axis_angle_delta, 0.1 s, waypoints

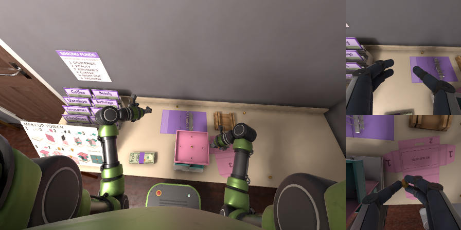R 389 -237 138, 10 -8 -99, 15 -98 10, 3, tips 0 -10 144, 12 11 146, -12 9 146. L 520 200 301, 70 -6 -71, -9 -100 0, 40, tips 0 29 146, 12 -28 147, -12 -28 147. Base. Camera 99 5 971, 50 4 -87, 7 -100 0

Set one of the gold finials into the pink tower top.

right position: 1.8 1.5 8.8; rotation: -0.08 -0.35 -0.93 12.5; gripper: 0.0; thumb: 0.0 0.8 -0.3; index: 0.0 -0.8 -0.3; middle: 0.0 -0.7 -0.3
left position: 0.0 0.0 0.0; gripper: 4.0; thumb: 0.0 -0.1 0.0; index: 0.0 0.0 0.0; middle: 0.0 0.0 0.0
base: 0.0 0.0 0.0
